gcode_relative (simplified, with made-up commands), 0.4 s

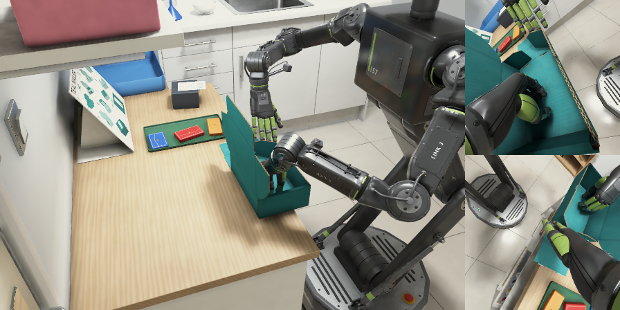R 355 -267 876, -2 -44 -90, 4 90 -44, 30, tips 55 104 74, 27 143 97, 5 153 102, -16 145 98, -39 121 88. L 432 24 819, -1 10 -99, -16 98 10, 24, tips 15 -28 124, 21 -67 125, 4 -67 125, -13 -66 121, -27 -69 109. Base. Camera 802 831 1589, -23 -78 -59, -95 31 -3

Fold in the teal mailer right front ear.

T1 G91 G1 X44.2 Y29.6 Z4.7 A0.0 B0.1 C5.6 S30.0
T1 M100 (ring) -0.9 -0.2 -0.7
T2 G91 G1 X0.4 Y0.0 Z-0.2 A0.0 B0.0 C0.0 S26.1
T2 M100 (index) -0.1 1.1 -0.2
